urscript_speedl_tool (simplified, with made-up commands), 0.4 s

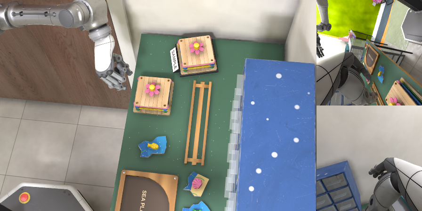R -62 950 99, 58 62 53, 76 -17 -63, 104, tips 9 -10 133, 25 112 135, 7 113 135, -11 113 131. L -185 1185 641, 58 80 -15, 25 1 97, 19, tips 14 -26 134, 17 -76 136, 7 -47 80, -11 -44 71. Base. Camera 1348, -7 90 42, 100 7 0

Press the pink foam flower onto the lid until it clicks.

right: speedl(in_tool([0.001, 0.000, 0.001, 0.00, 0.00, 0.00]), a=5)
right: rq_move(0)
right: set_thumb([0.000, 0.000, 0.000])
right: set_index([0.000, 0.000, 0.000])
right: set_middle([0.000, 0.000, 0.000])
right: set_ring([0.000, 0.000, 0.000])
left: speedl(in_tool([0.025, 0.017, -0.018, 0.00, 0.00, 0.00]), a=5)
left: rq_move(207)
left: set_thumb([0.000, 0.000, 0.000])
left: set_index([0.000, 0.000, 0.000])
left: set_middle([0.000, 0.000, 0.000])
left: set_ring([0.000, 0.000, 0.000])
set_base([0.000, 0.000, 0.000])
